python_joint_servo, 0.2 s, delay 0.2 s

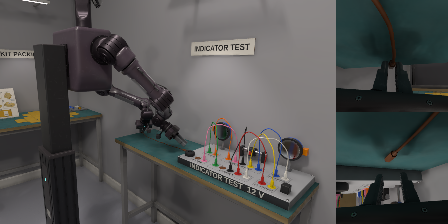R joints 41 18 -75 65 -46 -91 -17, 537 -210 850, 39 -68 -62, 87 50 0, 29. L joints 44 13 -70 53 -62 -81 -2, 536 208 829, 26 63 -73, -92 39 0, 12. Torso joints 864. Base. Camera -436 -1104 1316, 67 72 -21, 73 -68 1
right.servo_j([0.722, 0.323, -1.301, 1.131, -0.796, -1.581, -0.298])
right.gripper.move(0.029)
left.servo_j([0.767, 0.231, -1.220, 0.929, -1.081, -1.414, -0.030])
left.gripper.move(0.012)
torso.move(0.864)
base.move(0.000, 0.000, 0.000)

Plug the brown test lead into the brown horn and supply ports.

right.servo_j([0.701, 0.217, -1.202, 0.960, -0.742, -1.626, -0.304])
left.servo_j([0.761, 0.327, -1.126, 1.069, -1.183, -1.262, -0.068])
left.gripper.move(0.000)
